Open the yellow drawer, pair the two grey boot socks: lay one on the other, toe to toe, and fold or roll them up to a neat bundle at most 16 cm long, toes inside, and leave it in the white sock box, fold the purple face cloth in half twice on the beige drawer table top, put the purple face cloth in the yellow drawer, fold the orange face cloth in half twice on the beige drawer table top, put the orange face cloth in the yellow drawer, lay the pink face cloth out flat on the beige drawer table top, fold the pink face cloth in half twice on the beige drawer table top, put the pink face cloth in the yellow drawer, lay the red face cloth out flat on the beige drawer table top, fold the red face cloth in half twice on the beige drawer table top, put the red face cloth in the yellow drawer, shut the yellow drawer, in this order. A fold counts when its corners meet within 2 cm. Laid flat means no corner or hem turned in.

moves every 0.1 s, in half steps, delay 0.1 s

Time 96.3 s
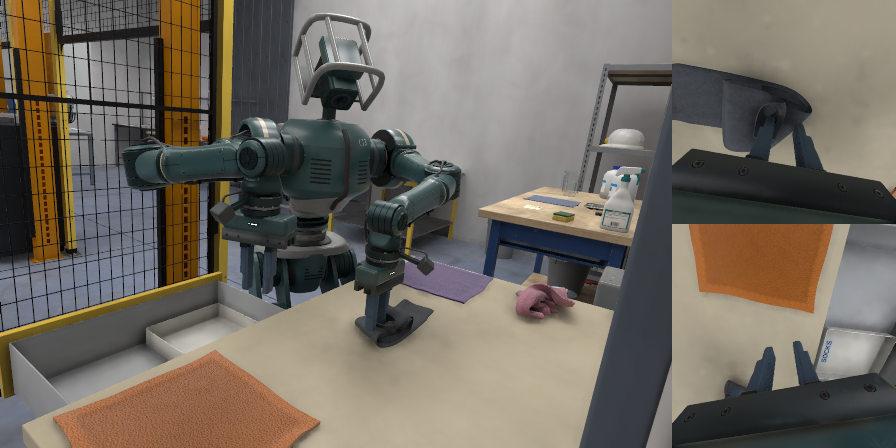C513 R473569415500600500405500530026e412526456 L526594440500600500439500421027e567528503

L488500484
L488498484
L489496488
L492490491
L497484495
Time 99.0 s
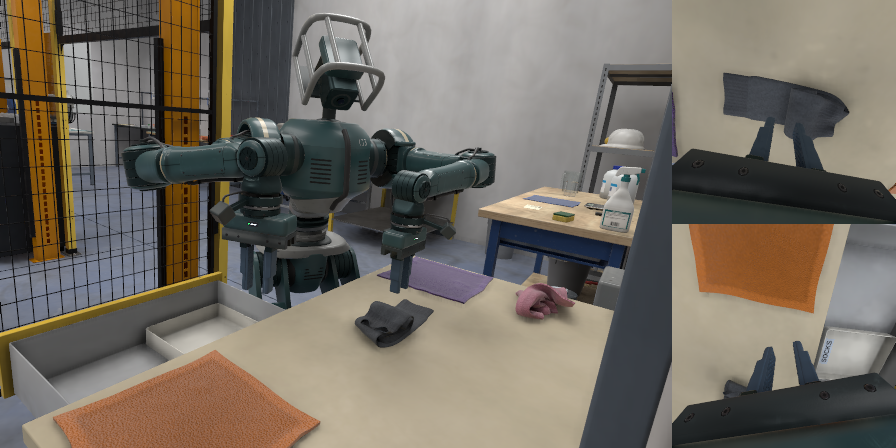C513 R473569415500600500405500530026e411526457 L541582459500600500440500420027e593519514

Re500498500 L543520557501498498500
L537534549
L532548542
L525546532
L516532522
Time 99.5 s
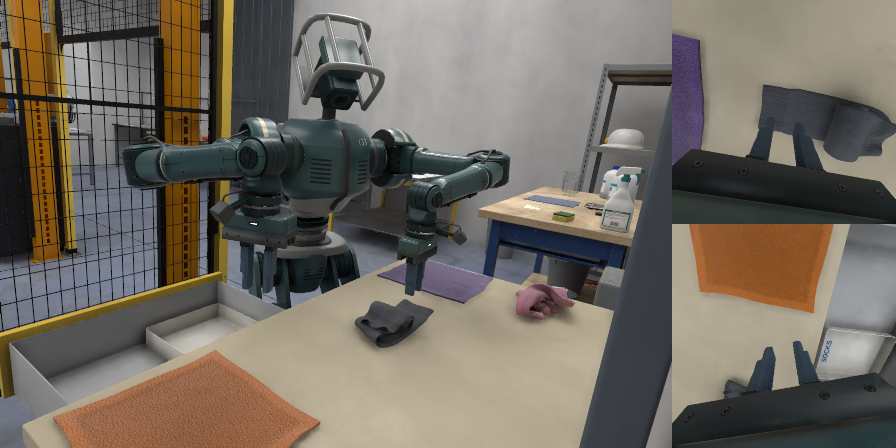C513 R473569415500600500405500530026e411526457 L552590473500600500441500419027e606520524

L508516512
hold
hold
hold
L501510498
L501520498
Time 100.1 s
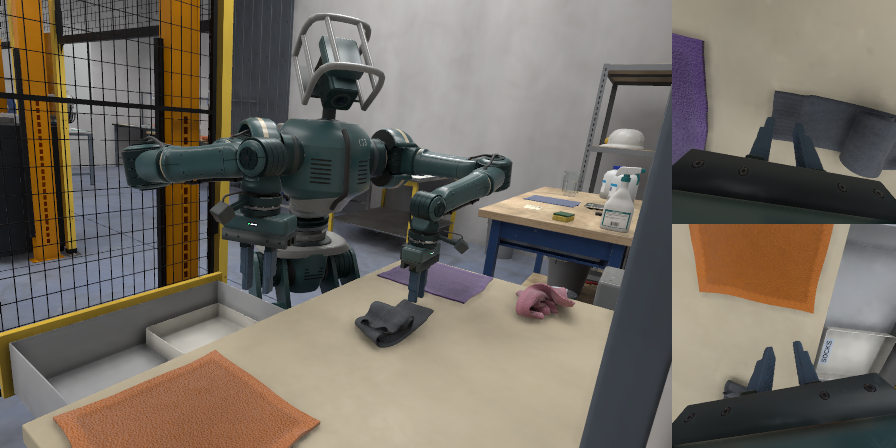C513 R473569415500600500405500530026e411526457 L554594476500600500441500419027e608522527

L498524499
L498522499499498502500
hold
L500504500
hold
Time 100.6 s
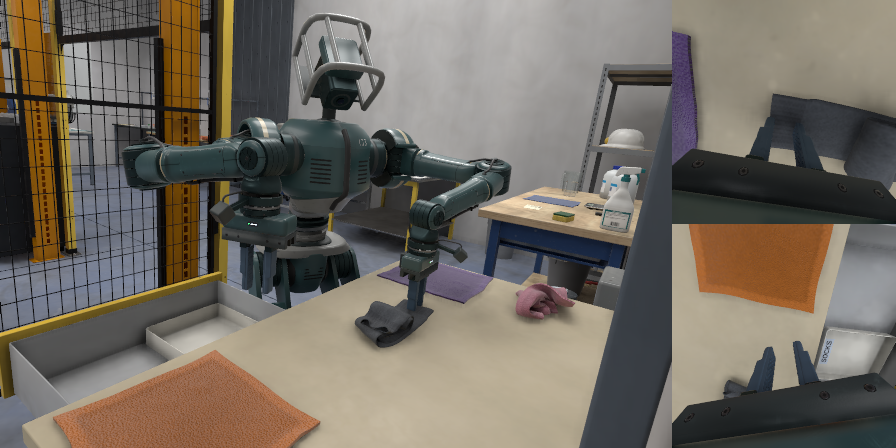C513 R473569415500600500405500530026e411526457 L554599476500600500442500418027e608525527

hold
L500502500
L500506500
L500508500
L500506500
L500506500
L500508500
hold
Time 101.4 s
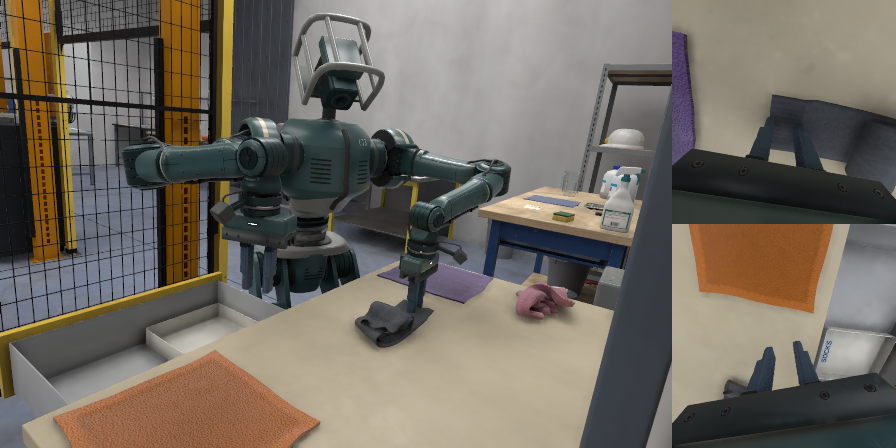C513 R473569415500600500405500530026e411526457 L554600476500600499442500418027e607526526

hold
hold
L500506500
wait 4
L500506500502500501490
L500506500502500501490
L500506500500500500490
L502506501500500500491
L502506501500500500491
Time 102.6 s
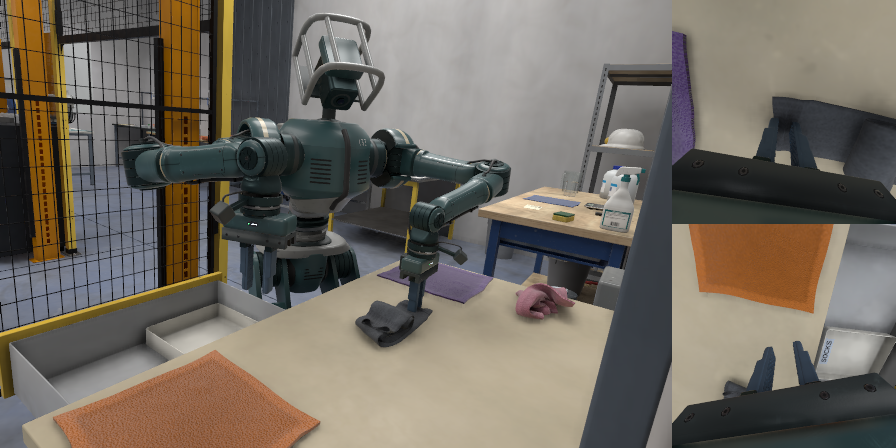C513 R473569415500600500405500530026e411526457 L554600476500600500442500418013e607526526

L502506501500500500495
hold
hold
hold
L500508500
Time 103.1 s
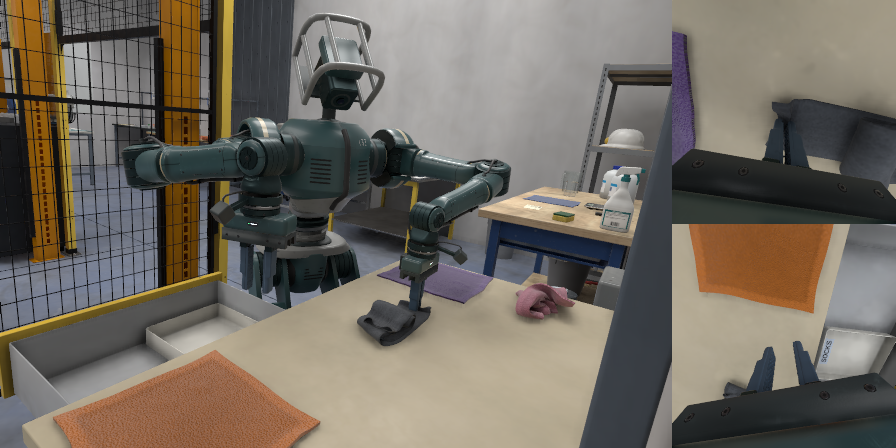C513 R473569415500600500405500530026e411526457 L554600476500600500442500419005e607526526

hold
L502506501
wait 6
L500508500
hold
hold
L500496500
L498490499
L498480496
L497470495
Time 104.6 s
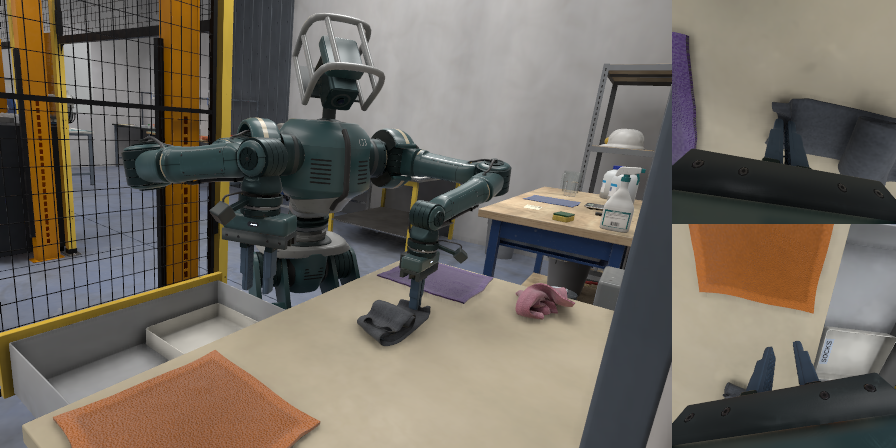C513 R473569415500600500405500530026e411526457 L554599476500600500442500418005e607525526

L494464492501502498500
L491466489
L488468487
L488470484
L487472481
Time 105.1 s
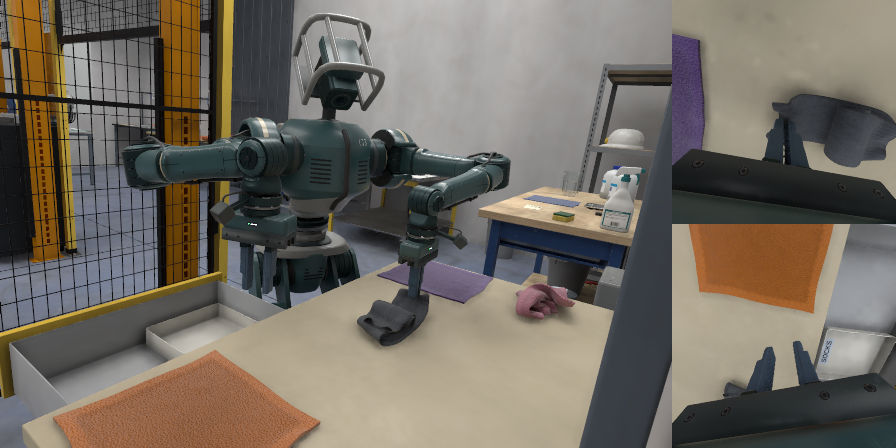C513 R473569415500600500405500530026e411526457 L552589472500600501441501419005e605521524

L485474481
L483476480
L483478477
L481480476
L480482474499502502500
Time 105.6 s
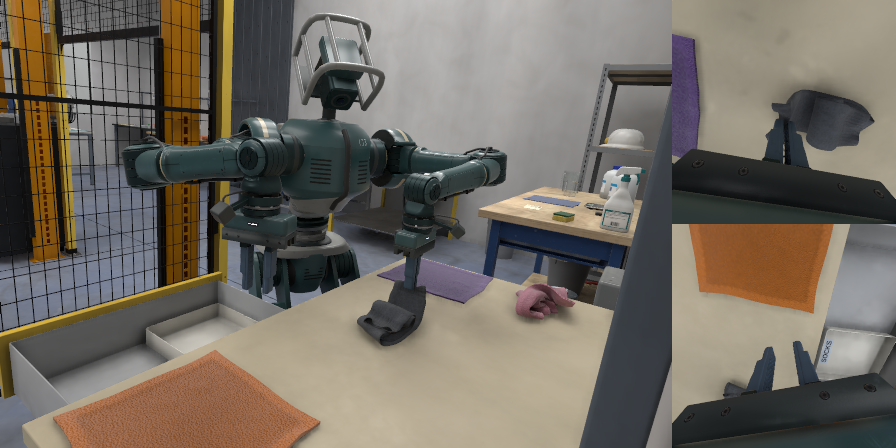C513 R473569415500600500405500530026e411526456 L548583467500600501441501419005e601518520

L480484474
L478488473
L478492473
L480494472
L478496470500502500500
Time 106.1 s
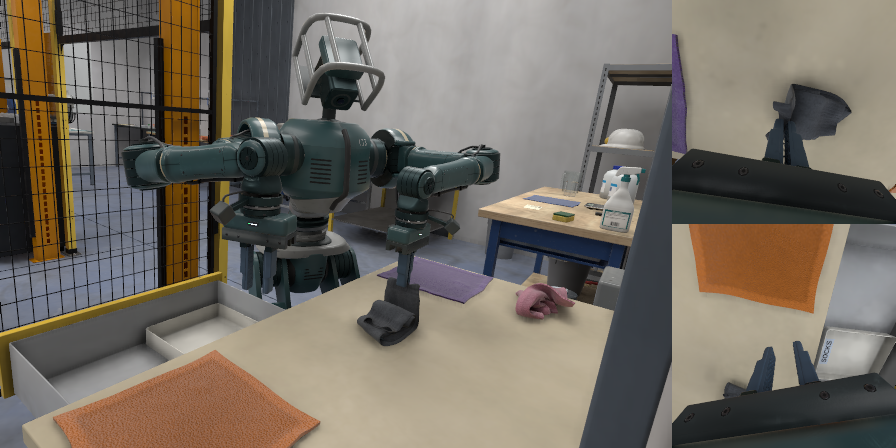C513 R473569415500600500405500530026e411526456 L542580460500600500441500419004e595517515

L477500472
L477504472
L478508473
L480512474498502499500
L481516473
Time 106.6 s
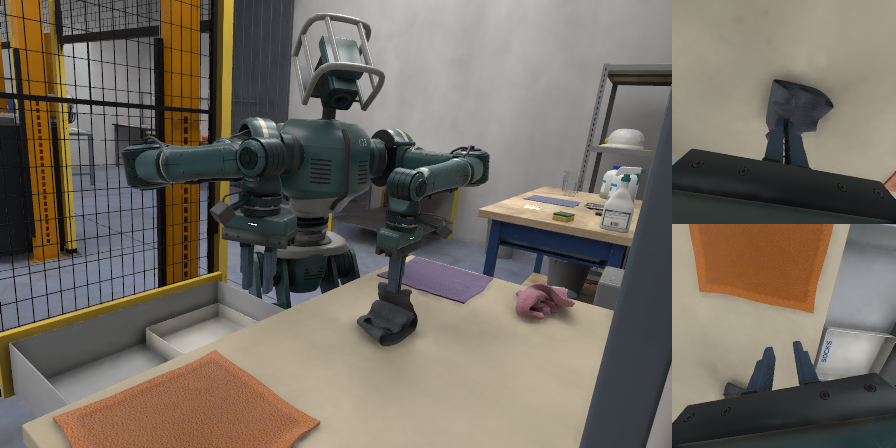C513 R473569415500600500405500530026e411526456 L536580453500600501440501420004e586518510

L481520476
L483524480
L486528482
L488530484
L491534486
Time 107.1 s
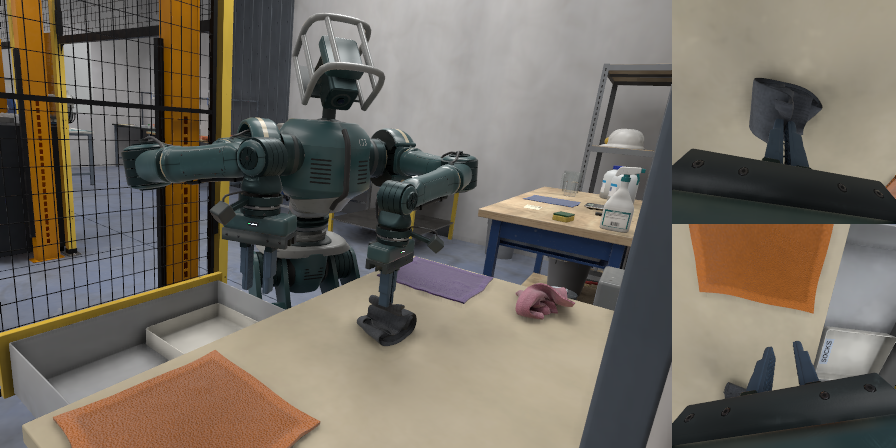C513 R473569415500600500405500530026e411526456 L532587447500600500439501420005e578522506

L494534492
L498528496
L498520499
L498510499
hold
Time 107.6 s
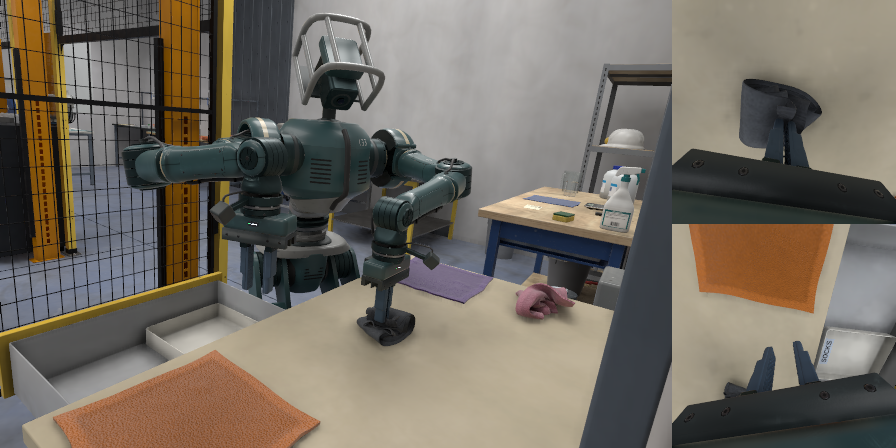C513 R473569415500600500405500530026e411526457 L530594445500600500439500421005e575526505

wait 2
L497500497500502500522
L494498492
L491498489
L488500487
L489500485
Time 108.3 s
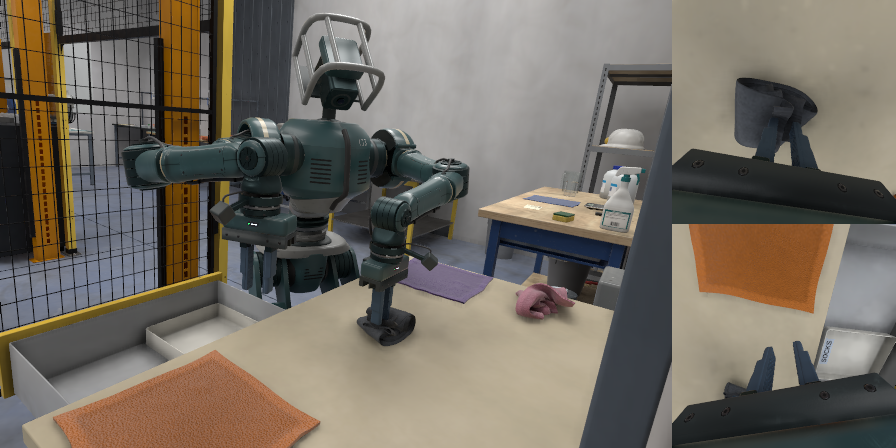C513 R473569415500600500405500530026e411526457 L529593444500600500439500421023e573527504

L488500484
L488500484
L488502484
L488502484
L488500484
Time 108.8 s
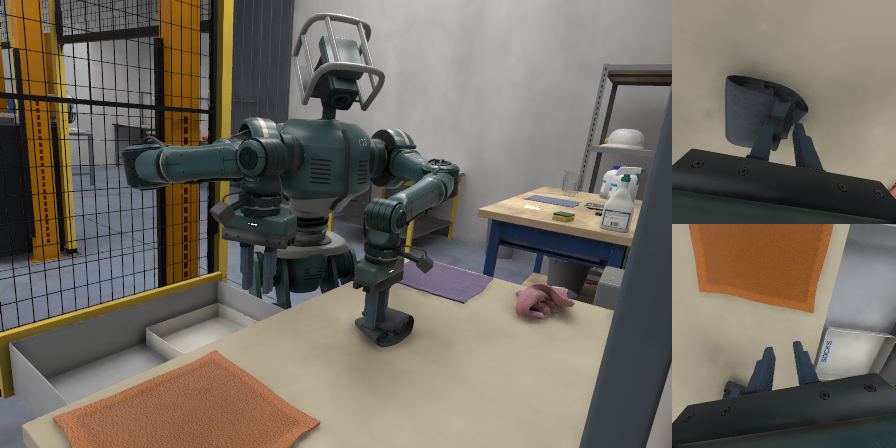C513 R473569415500600500405500530026e411526457 L526593440500600500439501421027e566527502

L488500484
L489500485
L492494488
L495486493
L500482497
